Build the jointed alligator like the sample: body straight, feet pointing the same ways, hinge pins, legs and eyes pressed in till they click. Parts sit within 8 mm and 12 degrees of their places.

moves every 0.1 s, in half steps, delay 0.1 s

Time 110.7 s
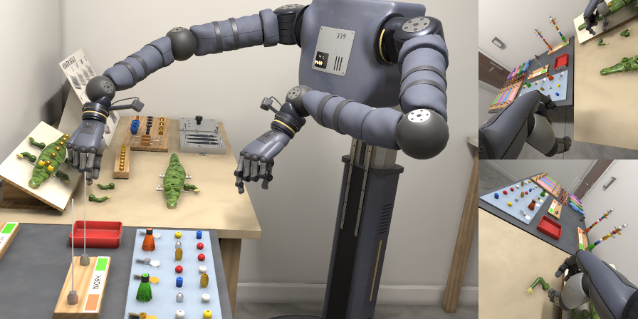C516 R419613570501600500488500401014t515526624i516567625m506544574r490540566l478539559e461537655 L517602549500600500581500559034t515487624i515420625m506457574r490459566l479461560e590553503

hold
hold
R500510500
R500522502
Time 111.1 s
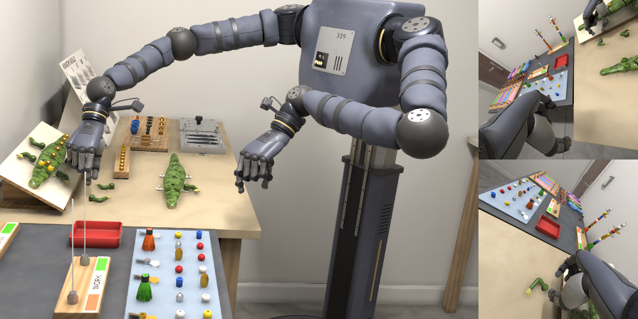C516 R419613570501600500488500401014t515526624i516567625m506544574r490540566l478539559e461537655 L517602549500600500581500559034t515487624i515420625m506457574r490459566l479461560e590553503

R502538502500502500500
R502548502e511524486
R500542500e511520484
R500528498
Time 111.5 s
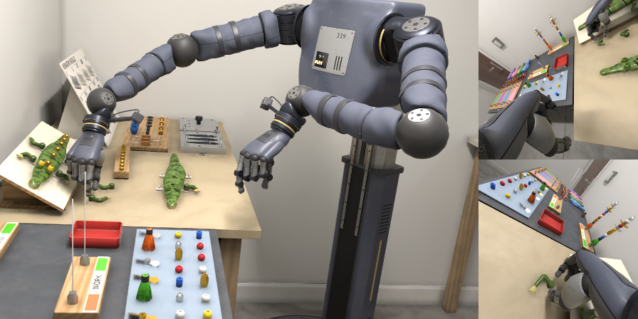C516 R419622570501600500487500401014t515526624i516567625m506544574r490540566l478539559e463542652 L517602549500600500581500559034t515487624i515420625m506457574r490459566l479461560e590553503

R500514500
hold
hold
Rt500504500i500497500
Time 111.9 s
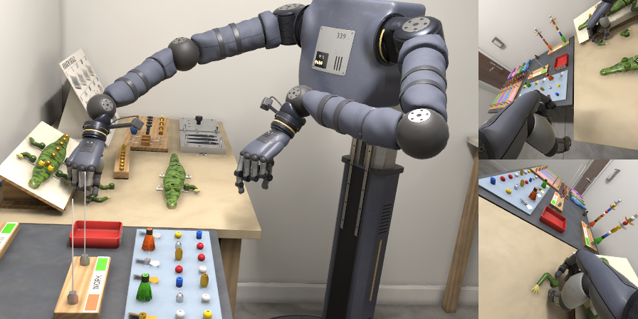C516 R419624570501600500487500401014t515526624i516567625m506544574r490540566l478539559e463544651 L517602549500600500581500559034t515487624i515420625m506457574r490459566l479461560e590553503

Ri500496500
Rt500504500
Rt500504500i500496500
Ri500496500
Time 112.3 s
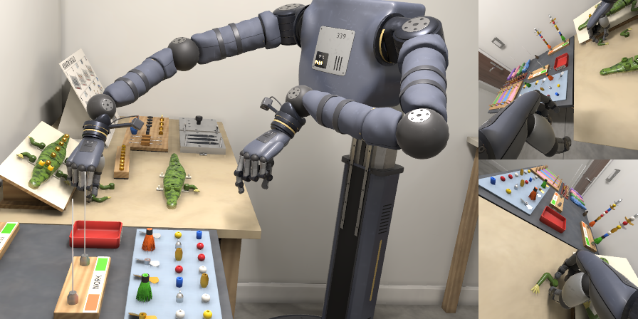C516 R419624570501600500487500401008t516530624i516563625m506544574r490540566l478539559e463543651 L517602549500600500581500559034t515487624i515420625m506457574r490459566l479461560e590553503

Rt499503500i500496500
Rt499504500i500496500
Rt499500500i500499500
Rt501504499i501496499m500500499r500500499l500500499
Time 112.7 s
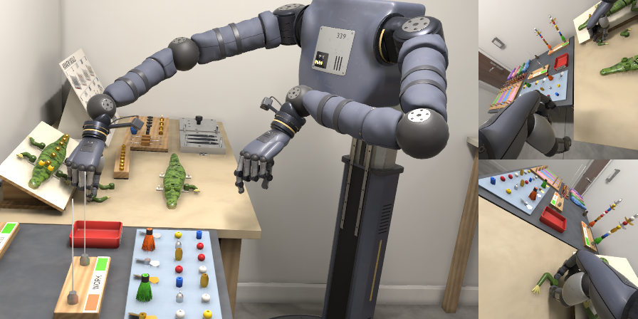C516 R419624570501600500487500401004t515532625i516560626m506544574r490540566l478539559e463543651 L517602549500600500581500559034t515487624i515420625m506457574r490459566l479461560e590553503

Rt501508497i501492497m500500497r500500497l501500497
hold
Rt501509498i501491498m500500497r500500497
Ri501492498m500500497r500500497l501501497
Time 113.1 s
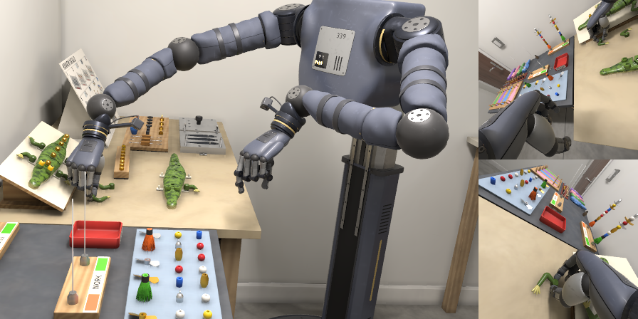C516 R419624570501600500487500401003t515533624i516559625m506544572r490540563l479539557e463543651 L517602549500600500581500559034t515487624i515420625m506457574r490459566l479461560e590553503

Rt501508498m500500497
Rm500500497r500500497
R500498500m500500497r500500497l500500498
R500486500
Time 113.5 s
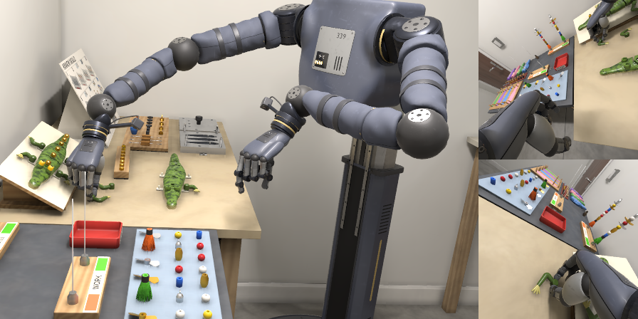C516 R419624570501600500487500401003t515533624i516559626m506544568r490540560l479540554e463543651 L517602549500600500581500559034t515487624i515420625m506457574r490459566l479461560e590553503

R503472505m500500497r500501497l500500498
R515464517
R533462534500500502500m500500497l500501499
R554474554
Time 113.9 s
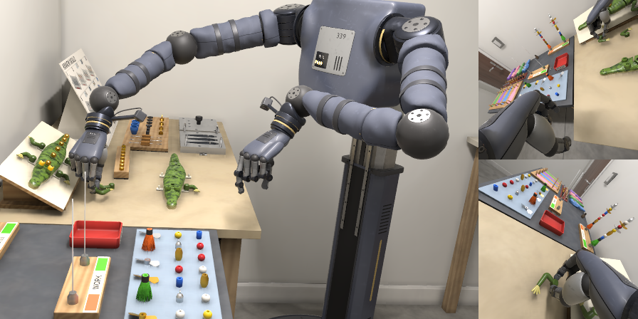C516 R422617573500600500487500401003t515533624i516559626m506544565r491541557l479540552e460537660 L517602549500600500581500559034t515487624i515420625m506457574r490459566l479461560e590553503

R569486570m500501498r499501499l500501499e488452587
R576494578500498498500e496452586
R579494576e503456582
R581494574e509466579
